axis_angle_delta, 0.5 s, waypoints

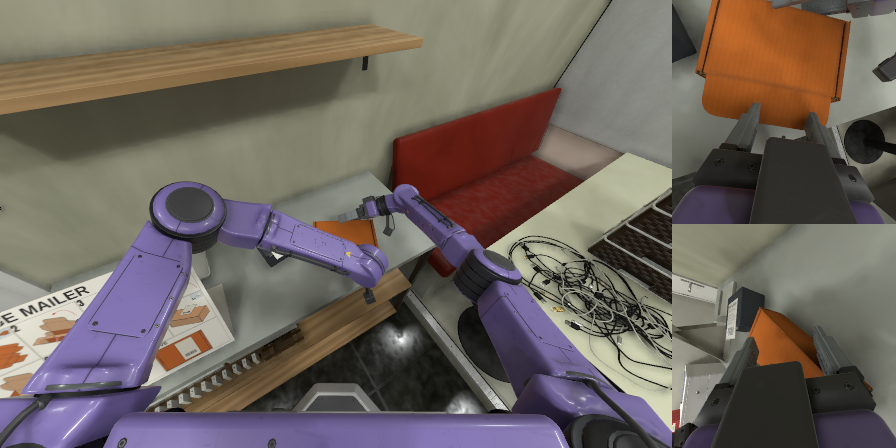R 667 -39 83, 7 85 -53, 62 -45 -64, 80. L 493 -57 86, 57 4 -82, 6 -100 0, 66. Base. Camera 127 0 683, 65 0 -76, 0 -100 0

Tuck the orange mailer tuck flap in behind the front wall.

right position: -0.5 -0.1 0.1; rotation: -1.00 -0.05 0.03 0.6
left position: -0.5 0.0 -1.0; rotation: -0.05 0.04 -1.00 0.5
base: 0.0 0.0 0.0
